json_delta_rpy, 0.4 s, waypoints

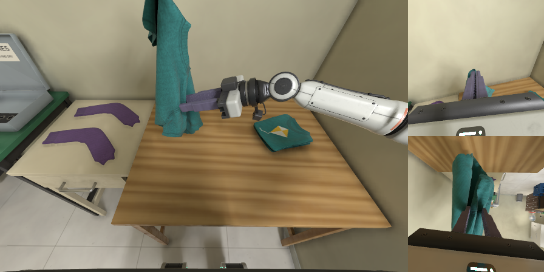R 528 52 261, 25 90 -35, -96 27 0, 35. L 548 79 519, 95 -12 -30, -12 -99 0, 3. Base. Head 0 49. Camera 148 0 542, 66 0 -75, 0 -100 0

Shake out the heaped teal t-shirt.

{"right": {"position": {"x": 0.0, "y": 2.0, "z": -2.0}, "rotation": {"roll": 0.0, "pitch": -0.1, "yaw": 0.2}, "grip": 0.14}, "left": {"position": {"x": 0.5, "y": -0.8, "z": 0.5}, "grip": 0.04}}
